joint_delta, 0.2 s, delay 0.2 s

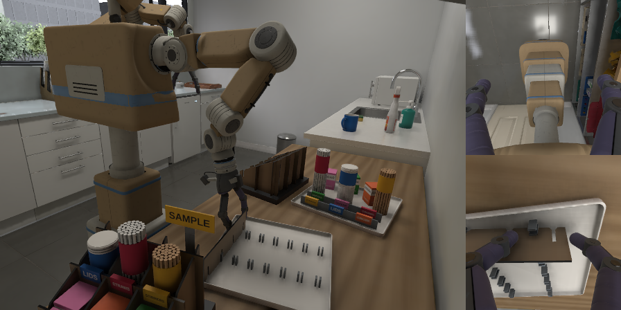R joints 3 99 -122 130 39 -39 64, -57 -529 882, 0 -26 -97, 100 3 -1, 63, tips 0 -39 146, 0 40 147. L joints 129 -13 -106 78 -74 42 -89, 347 -5 1175, 0 0 -100, 0 -100 0, 126, tips 0 75 146, 0 -74 147. Torso joints 604. Base. Camera -652 -870 1309, 81 49 -32, 52 -85 3

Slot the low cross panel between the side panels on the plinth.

R459625481569516602362475t500513500i500487500 L500499500499500500500500 B500500500
